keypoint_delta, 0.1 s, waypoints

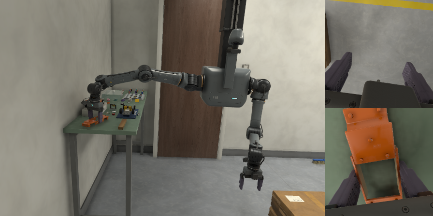R -422 453 1372, 0 100 0, -93 0 37, 66. L 550 742 1120, 0 100 0, -100 0 4, 94. Base. Camera 1325, 1 25 97, 100 -5 0

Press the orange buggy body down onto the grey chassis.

R512440520478501488514499512 L499499500 B500500500
